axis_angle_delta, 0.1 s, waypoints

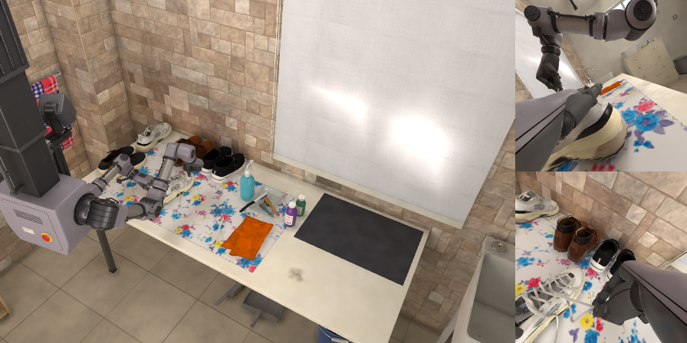R 659 -241 916, -15 18 -97, 98 -10 -17, 0, tips 14 40 125, 21 49 125, 5 45 63, -12 43 56, -28 40 51. L 551 -61 788, -14 -48 -87, -3 88 -48, 30, tips 56 -103 74, 30 -144 96, 5 -153 102, -20 -145 98, -44 -121 86. Base. Camera -801 -1124 2333, 73 25 -64, 35 -94 2

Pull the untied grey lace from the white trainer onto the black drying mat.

right position: -0.2 -1.9 -0.3; rotation: -0.30 -0.29 0.91 1.4; thumb: 0.3 1.9 -0.7; index: -0.1 -1.5 -0.6; middle: 0.0 0.0 0.0; ring: 0.0 0.0 -0.1; little: 0.0 -0.1 0.0
left position: -0.7 0.5 -1.5; rotation: 0.77 0.59 0.25 3.7; gripper: 1.4; thumb: -0.3 -0.1 0.0; index: -0.2 0.7 0.8; middle: 0.0 0.0 0.0; ring: 0.2 1.0 1.1; little: 0.1 0.2 0.2
base: 0.0 0.0 0.0
